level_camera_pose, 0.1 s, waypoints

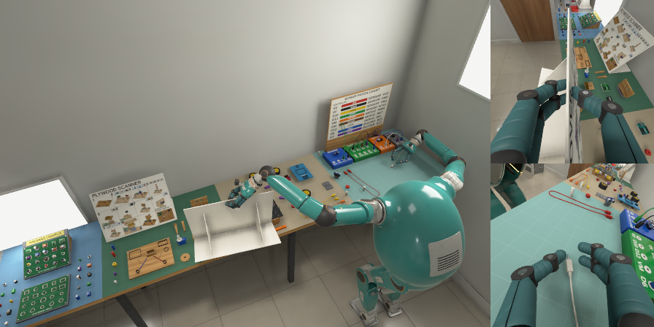R 872 1426 1569, -75 50 -43, -63 -34 70, 18, tips 0 -18 145, 12 17 147, -12 17 146. L -166 1089 979, -78 62 -11, -16 -2 99, 0, tips 0 5 145, 12 -11 145, -12 -6 145. Base. Camera 2305, -6 66 75, 100 8 0
R718856642425550457437466570018t500500500i500500500m500500500 L458772495422562489484498599000t500500500i500500500m500500500 B500500500

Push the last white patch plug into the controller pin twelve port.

R718860643425551457437466570017 L459772495t500474483i500521489m500527483
